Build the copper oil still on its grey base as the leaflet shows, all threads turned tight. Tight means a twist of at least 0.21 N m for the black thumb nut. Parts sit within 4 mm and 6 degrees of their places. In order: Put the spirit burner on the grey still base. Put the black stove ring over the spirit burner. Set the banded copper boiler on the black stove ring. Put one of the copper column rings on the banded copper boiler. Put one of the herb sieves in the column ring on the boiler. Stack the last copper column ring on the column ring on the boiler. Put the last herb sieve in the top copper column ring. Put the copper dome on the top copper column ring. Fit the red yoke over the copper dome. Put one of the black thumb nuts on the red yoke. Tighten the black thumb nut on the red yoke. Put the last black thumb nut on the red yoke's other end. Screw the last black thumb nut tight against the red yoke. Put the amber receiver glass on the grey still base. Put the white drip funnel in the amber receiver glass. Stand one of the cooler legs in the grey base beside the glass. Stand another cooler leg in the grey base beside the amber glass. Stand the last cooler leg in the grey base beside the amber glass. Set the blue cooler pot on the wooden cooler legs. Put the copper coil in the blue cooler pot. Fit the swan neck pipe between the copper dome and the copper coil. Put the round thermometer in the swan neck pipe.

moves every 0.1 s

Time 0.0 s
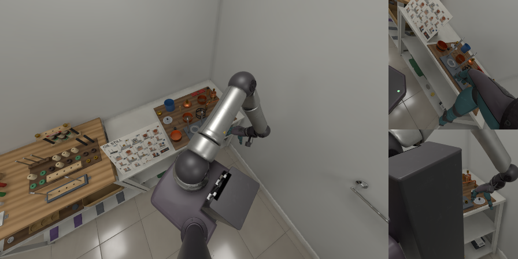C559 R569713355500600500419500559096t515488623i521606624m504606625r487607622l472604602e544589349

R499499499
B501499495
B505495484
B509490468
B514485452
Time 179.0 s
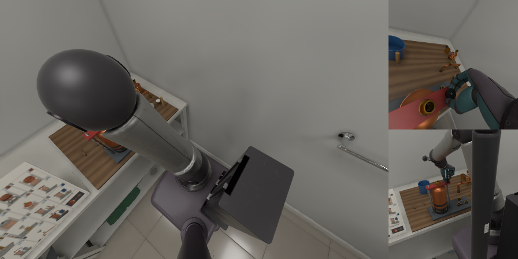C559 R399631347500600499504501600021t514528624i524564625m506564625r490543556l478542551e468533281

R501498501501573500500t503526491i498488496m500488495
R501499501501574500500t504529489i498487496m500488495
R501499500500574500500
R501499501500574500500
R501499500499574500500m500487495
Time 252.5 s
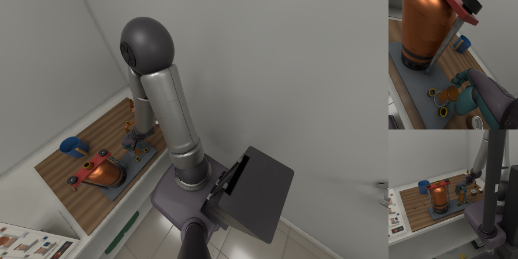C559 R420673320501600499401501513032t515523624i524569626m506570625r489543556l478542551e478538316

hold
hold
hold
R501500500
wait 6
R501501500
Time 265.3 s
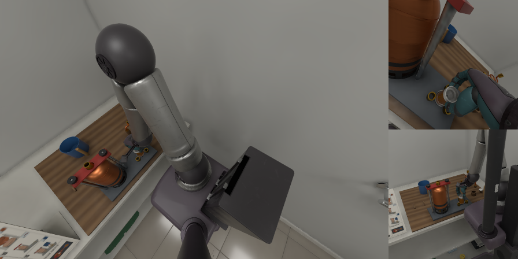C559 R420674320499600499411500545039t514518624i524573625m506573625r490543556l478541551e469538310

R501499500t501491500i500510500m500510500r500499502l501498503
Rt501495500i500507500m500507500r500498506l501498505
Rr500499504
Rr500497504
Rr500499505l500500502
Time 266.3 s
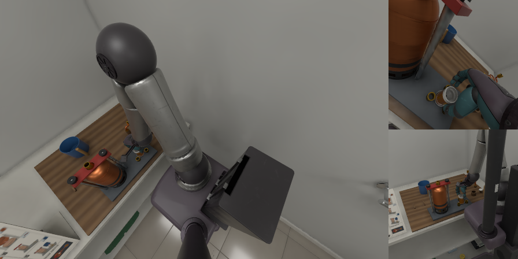C559 R420673320499600499411500546056t515511624i524582625m506582625r490540566l479539559e471537308

R501479499l500500501
hold
R501495500
hold
hold
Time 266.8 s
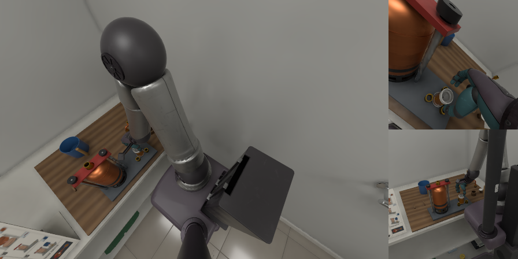C559 R420668320499600499411500545056t515511624i524582625m506582625r490540566l478539560e476534303

hold
R495490519t500510500i500491500m500490500
R489480539t500503500i500499500m500498500
R482470561t501511499i500495500m500495499r500500499l501500499
R480466574t500504500i500495500m500494500r500500501l501500500
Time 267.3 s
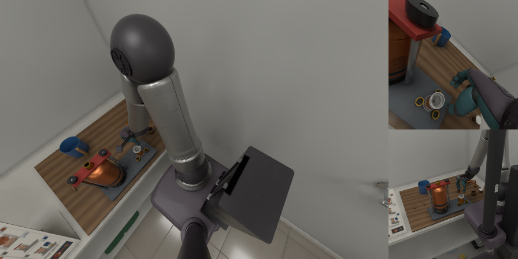C559 R417663329499600499411500545045t515518624i524578626m506577625r490540565l479539559e481533306

R478468582m500495500r500500501
R477474586t499502500i500495500m500495500
R477486588501500500500t500506499i500496499m500497499r500500499
R476497589t501515497i499493498m500493498r500500497l500500498
R476508588t500502500i500498500m500498500r499500500l499500500
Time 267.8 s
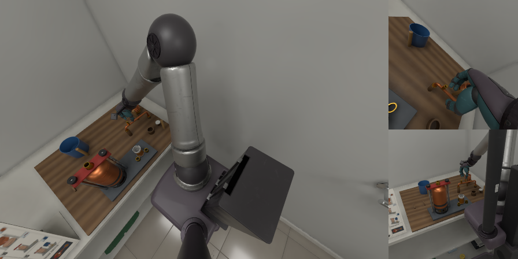C559 R407655361500600499411500545026t515528623i523568625m506568624r491540565l479539559e489540324

R477516583t500507499i500495500m500496500r500500499l500501499
R483526563t499493502i501503501m500503501r500500502l500500501
R489532541501501500500r500500501
R495527519
R498516507
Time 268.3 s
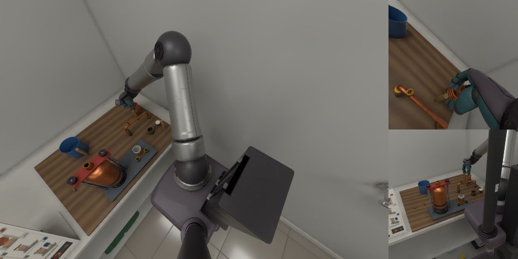C559 R401664385500600499411501546030t515525625i524569625m506569625r490540566l479539559e485555341

hold
hold
hold
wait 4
R500499498
hold
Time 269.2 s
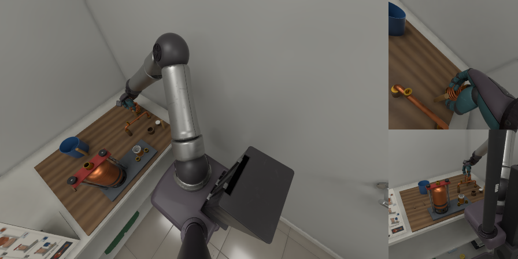C559 R401666385500600500411500546031t515524625i524570625m506570625r490540566l479539559e484555342

hold
hold
hold
R501515499t500507500i500495500m500496500
R501529499
R501531498t500507500i500495500m500495500
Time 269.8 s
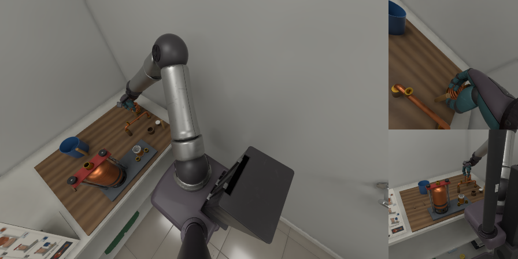C559 R401669385500600500411500546022t515529625i524566625m506567625r490540566l479539559e483557343

R501521499t500506500i500495500m500495500
R501508499t500505500i500495500m500495500
R501501499t500505500i500495500m500495500
Rt500505500i500495500m500495500
Rt500501499m499500500
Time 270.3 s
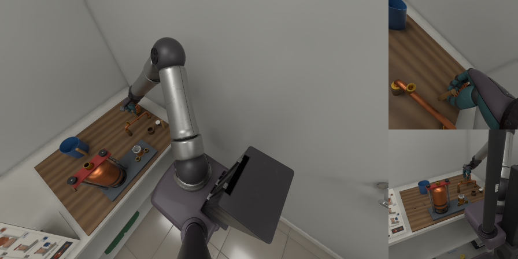C559 R401674385500600500411500546010t515535625i524560626m506560626r490540566l479539559e481559345

Rt501506498i499498499m500499499
Rt501511496i498497498m500497498r500500498l500501498
Rt501510497r500500497l501500497
Ri499495499r500500497l501501497
Rt501507498r500500497l501501498
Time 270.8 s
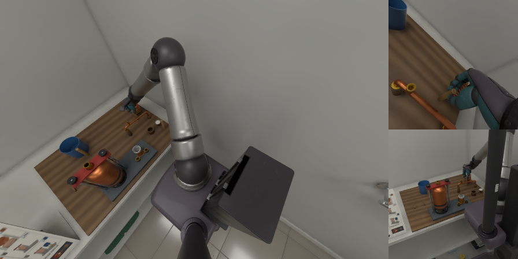C559 R401674385500600500411500546008t515537624i524560626m506560625r490540563l479539557e481559345

Rr500500497l500500498
Rt501508498i499495498r500500497l500500498
hold
R501497500r500501497l500501498
R501488500
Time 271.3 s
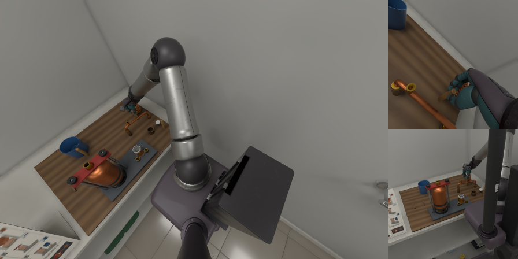C559 R401674385500600500411500546008t515536624i524560625m506560625r490540559l479540554e481559345

R501476499500499500500
R501459498500497501500r500501498l500501498
R502446496500495501500
R504437489500492502500
R506435478500489502500r499502499
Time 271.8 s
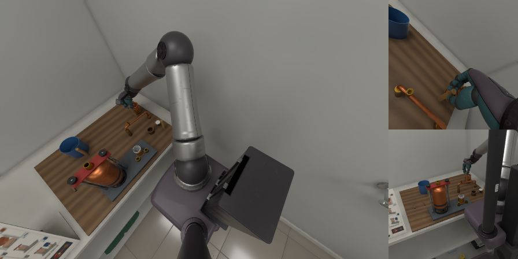C559 R401659384499600500409499542008t515536625i524560625m506560625r490541556l478542551e489553341

R509442462500486502500
R511453448500485502500t501509497m500496498
R514469436499485502500t501511496i499494498
R515483430499485502500
R516498427499485502500
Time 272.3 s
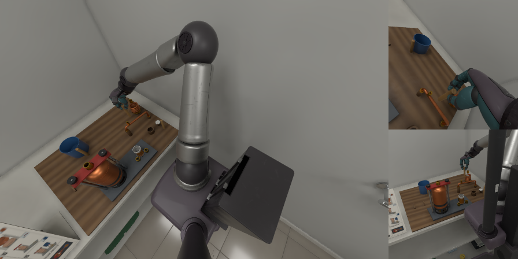C559 R405642365496600499403497524008t515537624i524560625m506560625r490543556l478542551e503545332

R516509428499484503500
R516520429498484503500
R515528432498485503500
R515533434498485502500
R514536438499486502500
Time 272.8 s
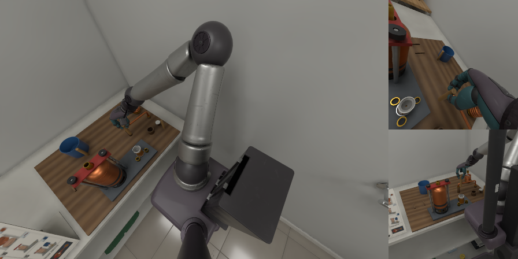C559 R410649338493600497400493504008t515537624i524560625m506560625r490543556l478542551e510545331

R511539452499488502500
R507539469499491501500
R504530484
hold
hold
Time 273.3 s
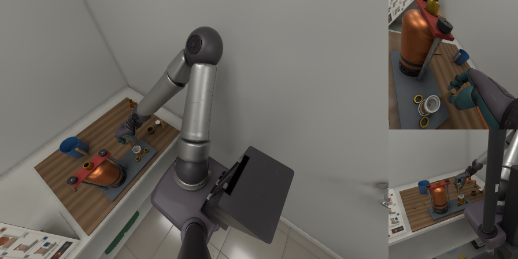C559 R413662325492600495401492492008t515537624i524560625m506560625r490543556l478542551e506551338

hold
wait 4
R501500501
hold
hold
hold
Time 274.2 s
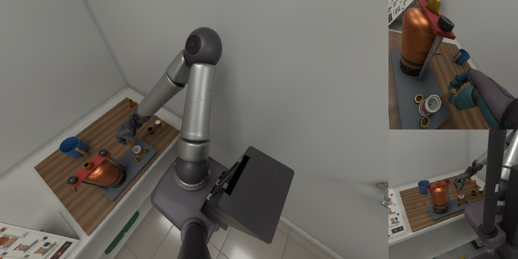C559 R413663326492600495401492492008t515537624i524560625m506560625r490543556l478542551e506551339

hold
hold
R500499499
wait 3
R501500499
R502502499501500499500
R502504498t502510497i498493497
R502506498
R501507498
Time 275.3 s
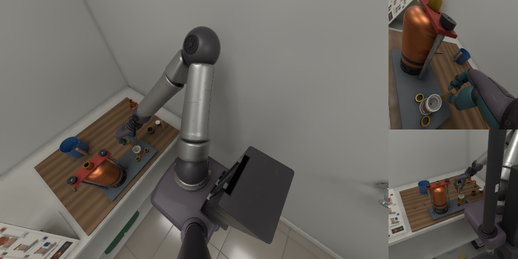C559 R413664325493600496401493492008t515537624i524559625m506560625r490543556l478542551e504550338

R501507499
R501507500
R500507499
R500508500
R500508500
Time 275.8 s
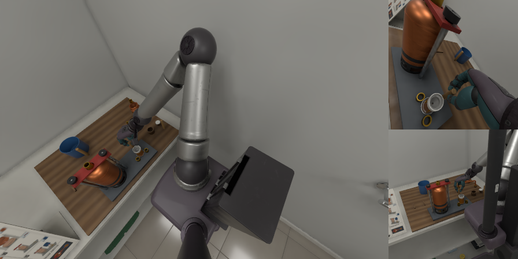C559 R413667325494600496401493492008t515537624i523559625m506560624r490543556l478542551e502552340

R501508500
R501507499
R501507499
R501506499
R501505499
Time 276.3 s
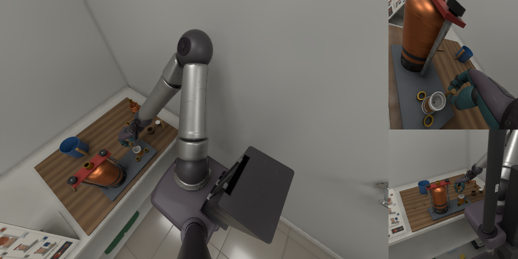C559 R413670325493600496401493492008t515537624i523559625m506560624r490543556l478542551e500553342

hold
R501499499
hold
hold
hold
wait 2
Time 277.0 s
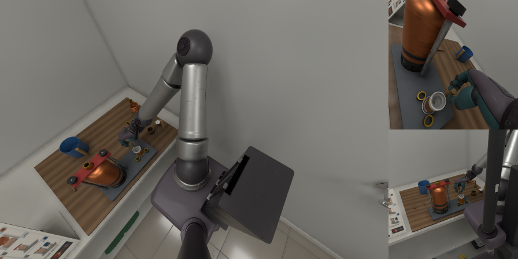C559 R413670325493600496401493492008t515537624i523559625m506559624r490543556l478542551e500553342

Rt500506498i500496499m500498499
R501499500t500501500i500499500m500499500
Rt500498500i500502500m500502500
Rt500496500i499504500m500504500
Rt500489500i500510500m500510500r500499502l500499501
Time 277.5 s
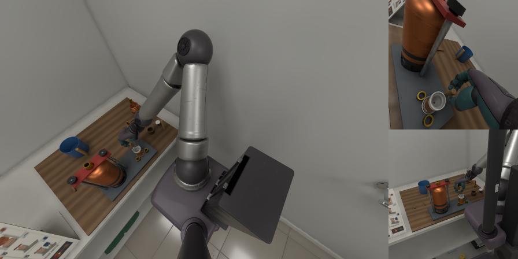C559 R413670325493600496401493492015t514533624i523563625m506563624r490543556l478542551e500553342

Rt500489500i500510500m500510501r500498504l501498503
Ri500505500m500505501r501497505l501498506
Rt501497500r500499506l500500504
Rl500500502
Rr500501503l500500502
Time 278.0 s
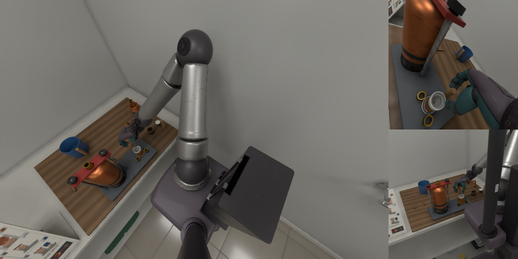C559 R413670325493600496401493492032t515523624i524570625m506570625r490541563l478540557e501553342

Rr500500502
Rr500500502
R499489499500497500500l501500501
R495469499500493499500
R481457498501485499500l500500501
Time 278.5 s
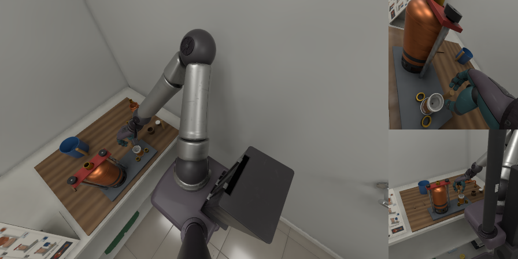C559 R412665325494600495401494489032t515523625i524570625m506570625r490541566l479540559e503553341

R458460496501477499500l500499501
R435473494501470499500
R419487493501467499500
R412496492502465499500
R410501491502465499500
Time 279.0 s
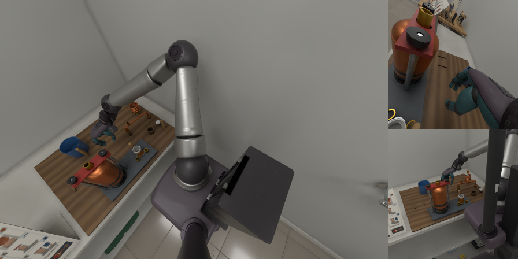C559 R386657323498600496413496450032t515523625i523570625m506570625r490541566l478539560e491564350

R409503490502465499500
R409504490503465499500
R413504491503466500500
R421503492503469500500
R430503493502472501500
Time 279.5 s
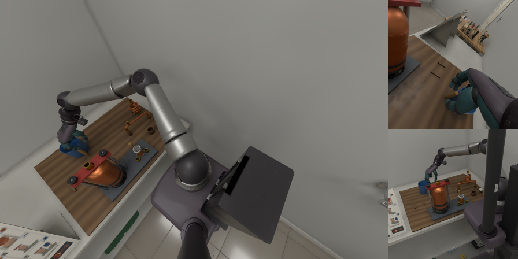C559 R353658320500600499444499417031t515523625i523570625m506570625r490541566l478539560e455587350

R446510494501477501500
R463521496501483501500
R480523498501490500500
R491517500501495500500
hold
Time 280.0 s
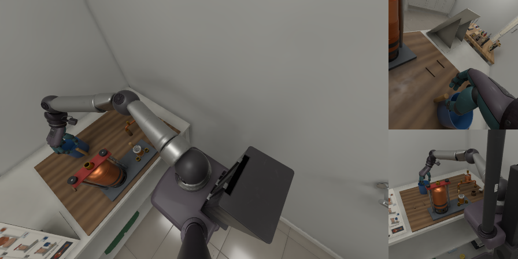C559 R340665319500600499461500408031t515523625i523570625m506570625r490541566l478539560e435601338

hold
hold
hold
R502515501500500501500t500506500i500496500m500495500
R502529501
R502531501t500505500i500496500m500495500
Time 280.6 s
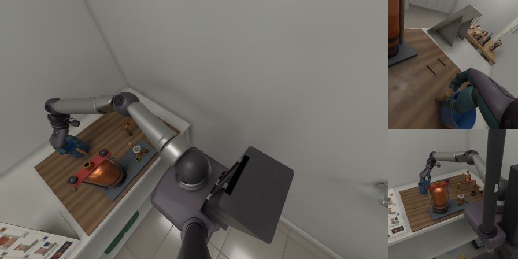C559 R340670319500600500462500408023t515528625i523566625m506565625r490541566l478539560e434603338

R501521500t500505500i500496500m500495500
R501508500t500504500i500496500m500495500
R502501500t500505500i500496500m500494500
Rt500505500i500496500m500494500
Rt500505500i500496500m500494500
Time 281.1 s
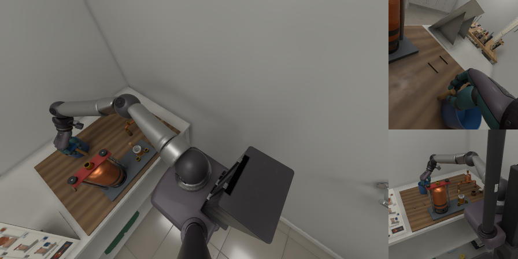C559 R340674319500600500462500408010t515534625i524561625m506557626r490541566l478539560e434606338

Rt499500500i500499500m500497500
Rt500505498i500499499m500498498
Rt500510496i499497498m500497497r500500498l501501498
Rt501512496i499496499r500500497
Rt500508498r500500497l501500497
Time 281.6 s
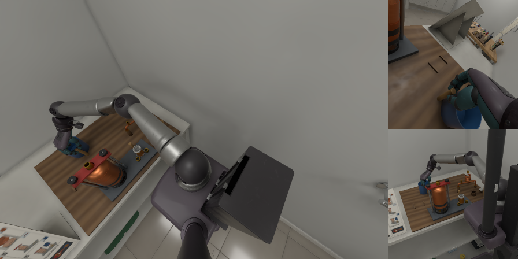C559 R340674319500600500462500408008t516536624i524561625m507557625r490541564l479540558e434606338

Rt500507498r500500497l500500498
Rr500500497l500500498
Rr500500497l500500498
Rr500500497l501501498
Rt501508498l501501498
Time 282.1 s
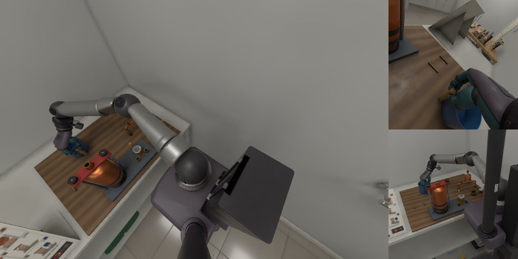C559 R340674319500600500462500408008t515536624i524561626m507557625r490541559l479540554e434606338

Ri499495498r500501497l500501498
R502499500l500500498
Rt500509497m499496499l500501498
Rr499501499l500501499
Rt501509497
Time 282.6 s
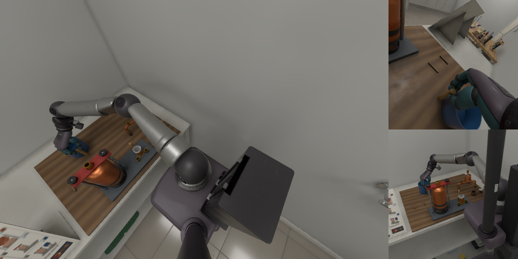C559 R340674319500600500462500408007t515536624i524561625m506556625r490542557l478541551e434606338

Ri499494498m500496498r500501499
Rt501509497r500501499
hold
R502493500500501500500
R504483501500502500500
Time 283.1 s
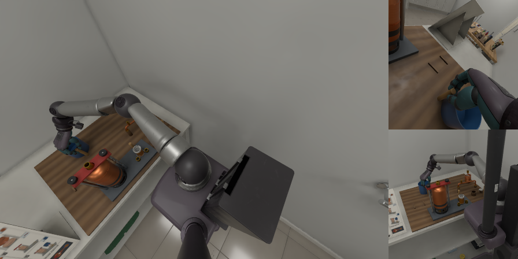C559 R340673319500600500461500408007t516536624i524561625m506556625r490543556l478542551e434606338

R513474505500506500500
R528469512500510500500e536471528
R544467519500515500500
R556467524499518500500
R563468526499519500500
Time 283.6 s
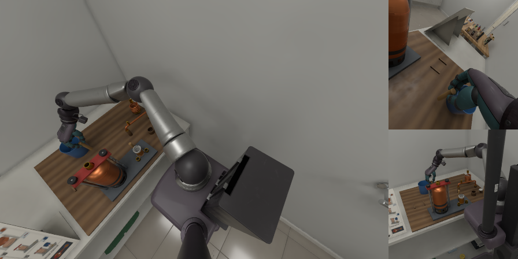C559 R353662325500600500447500415007t516536624i524561625m506556625r490543556l478542551e448594348

R565468524499520500500
R567468520498520500500
R567467515498520500500
R568466508498520499500e577453499
R568465500499520499500e576451489
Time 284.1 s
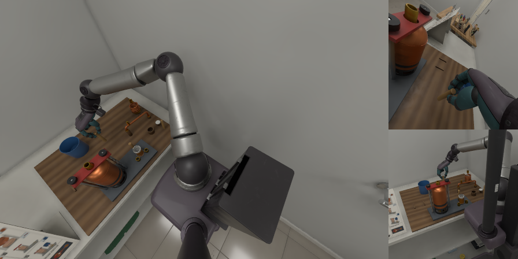C559 R378649332499600498426498433007t516536624i524561625m506556625r490543556l478542551e478575355

R567465490499520499500
R565466481499520500500
R563467473499520500500
R561469466499520500500
R560475462499520499500
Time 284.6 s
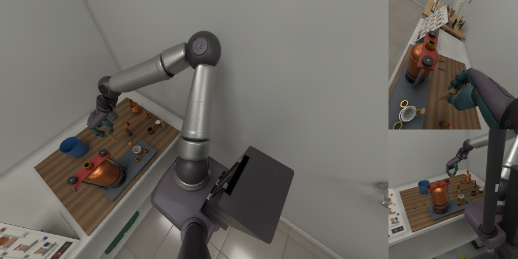C559 R402635324498600498411497455007t516536624i524561625m506556625r490543556l478542551e506554342

R559484460498520499500
R553505463498520499500
R542531471498520500500
R527553481499517500500
R514566490
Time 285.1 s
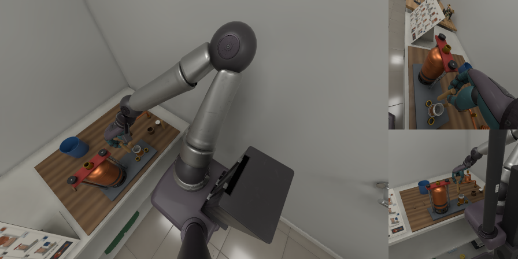C559 R419643312497600497402496480007t516536624i524561625m506556625r490543556l478542551e520542323

R506566496
R503560498
R502546499
R502528499
hold
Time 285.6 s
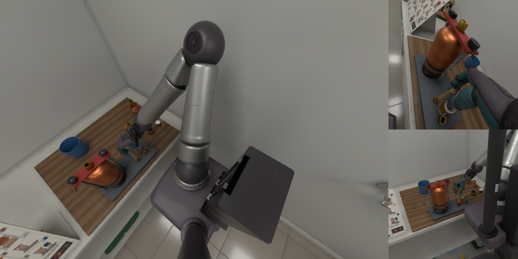C559 R420662311497600496402496482007t516536624i524561625m506556625r490543556l478542551e506545332

hold
hold
Rt500510497i499493498m500498499
hold
hold
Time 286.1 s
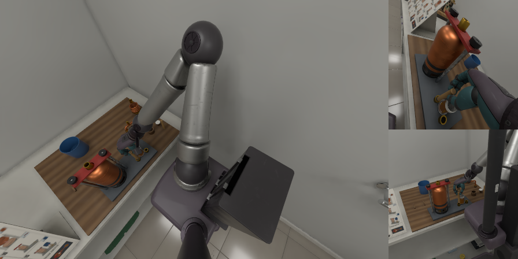C559 R420663311497600497402496482007t515536624i524560625m506556625r490543556l478542551e505545332

hold
R499499500
hold
hold
R500500499
hold
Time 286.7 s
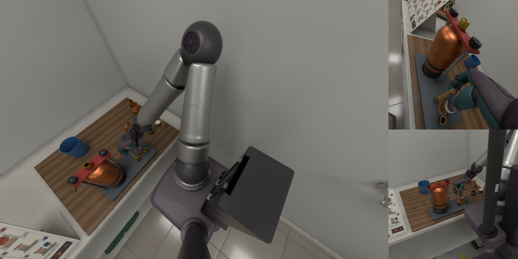C559 R420663311497600497402497482007t515536624i524560625m506556625r490543556l478542551e504545332

hold
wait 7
R501501500500500501500
R502504500501500502500
R502506500
R502507500
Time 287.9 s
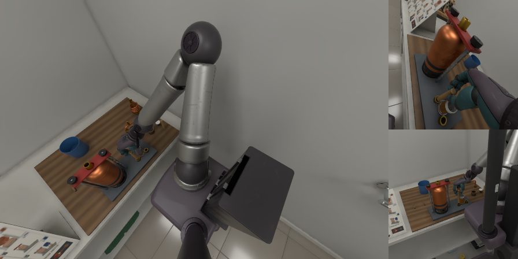C559 R420664311496600497402495482007t515536624i524560625m506556625r490543556l478542551e504546333

R501507499
R501508499
R501508499
R501508500
R501507500
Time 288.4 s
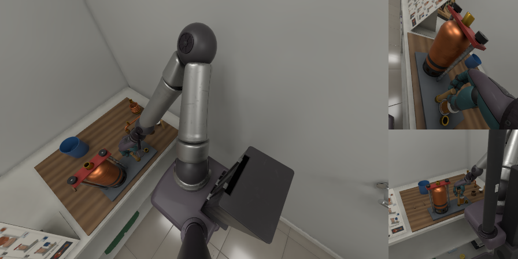C559 R420667311495600497402495482007t515536624i524560625m506556625r490543556l478542551e501547335

R500507500
R500507499
R500508500t502509497i498492497
R501508499
R501506500
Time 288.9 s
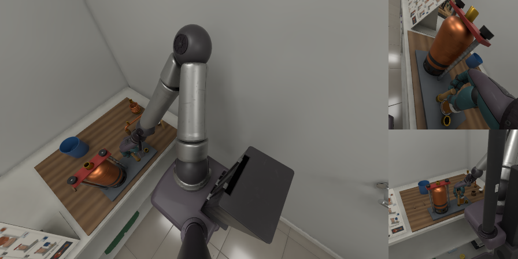C559 R420670311495600497402495482007t515536624i523560625m506556625r490543556l478542551e499549337

Rt501506498i499495498m500499500
R501499500t501508498i499494498
hold
Rm500498500
Rm500498499
hold
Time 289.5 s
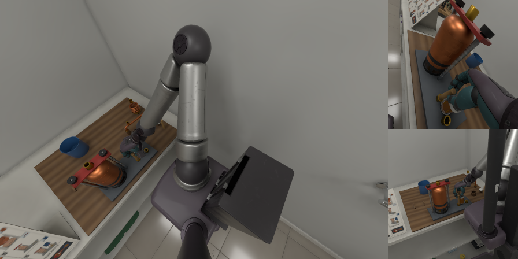C559 R420670311495600497402495482007t515536624i523561625m506556625r490543556l478542551e499549337

hold
Rt501505499i499496499
R501499499t500501500i500499500m500499500
Rt500498500i500502500m500502500
Rt500496500i500504500m500504500
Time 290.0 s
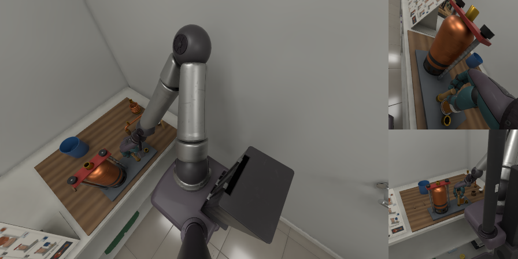C559 R420670311495600497402495482011t515534625i524562625m506557625r490543556l478542551e499549337

Rt500492500i500508500m500511500r500499501l500499501
Rt500490500i500510500m500513500r500497503l500498504
Ri500504500m500509500r500498506l500499503
Rm500503500l501499505
Rr500500503
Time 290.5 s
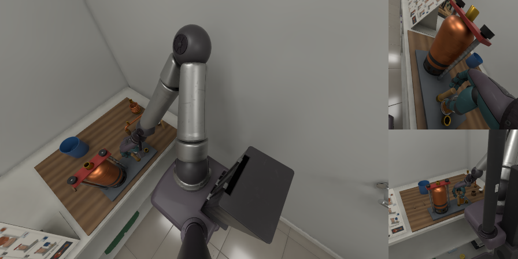C559 R420670311495600497402495482031t515524624i523570625m506570625r490540562l478540556e499549337

Rr500500502l501499504
Rr500500502l500500502
Rr500500502l500500502
R501492501500502500500r500500502
R502473503500505500500r500500502
R507459511500510500500
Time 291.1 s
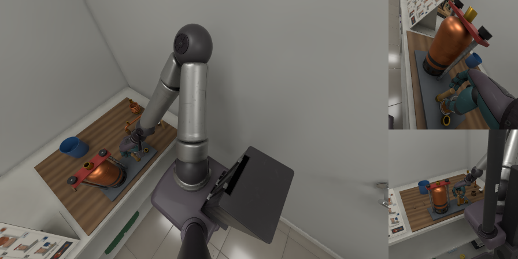C559 R420668311496600497401495484031t515524624i523570625m506570625r490540565l478539560e500547335

R516457528501516499500
R526467547500521499500
R533480562500524498500
R537489570500526498500
R539494573500526498500
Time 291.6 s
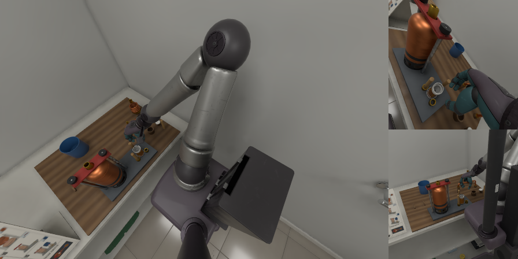C559 R429656329496600499401497510031t515524624i523570625m506570625r490540566l478539560e518541322

R539497574501527498500
R539498574500526498500
R538501572501526498500
R536509567500526498500
R530519556500523498500
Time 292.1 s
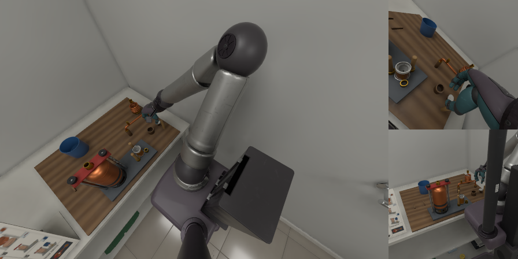C559 R443656357498600499410499544031t515524624i523570625m506570625r490540566l478539560e523541318

R520530538500518498500
R511532520501512499500
R505524507501506499500
R502513501
hold
